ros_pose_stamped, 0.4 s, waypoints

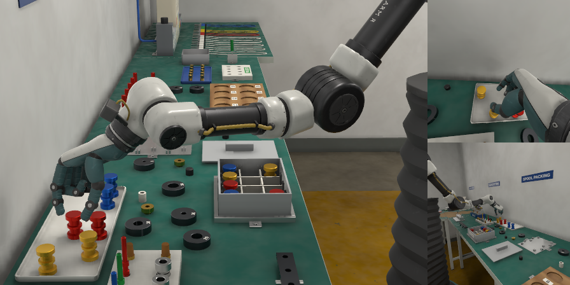R 628 -367 97, 33 23 -91, 61 -79 3, 19, tips 15 23 124, 15 71 126, 6 43 74, -10 40 66, -21 39 59. Base. Camera 877 531 551, -47 -81 -35, -86 50 0
pose: {position: {x: 0.6282, y: -0.3674, z: 0.0975}, orientation: {x: -0.924, y: -0.320, z: -0.200, w: 0.056}}
gripper: {position: 0.0190}
thumb: {thumb_x: 0.0149, thumb_y: 0.0231, thumb_z: 0.1244}
index: {index_x: 0.0154, index_y: 0.0709, index_z: 0.1255}
middle: {middle_x: 0.0063, middle_y: 0.0434, middle_z: 0.0737}
ring: {ring_x: -0.0098, ring_y: 0.0399, ring_z: 0.0659}
little: {little_x: -0.0214, little_y: 0.0390, little_z: 0.0594}
base: {forward: 0.0000, left: 0.0000, turn_left: 0.000}

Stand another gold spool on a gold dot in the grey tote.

pose: {position: {x: 0.6836, y: -0.3540, z: 0.0857}, orientation: {x: -0.904, y: -0.365, z: -0.211, w: 0.071}}
gripper: {position: 0.0188}
thumb: {thumb_x: 0.0147, thumb_y: 0.0232, thumb_z: 0.1244}
index: {index_x: 0.0152, index_y: 0.0699, index_z: 0.1255}
middle: {middle_x: 0.0060, middle_y: 0.0430, middle_z: 0.0741}
ring: {ring_x: -0.0098, ring_y: 0.0398, ring_z: 0.0659}
little: {little_x: -0.0207, little_y: 0.0392, little_z: 0.0589}
base: {forward: -0.0002, left: -0.0001, turn_left: 0.000}
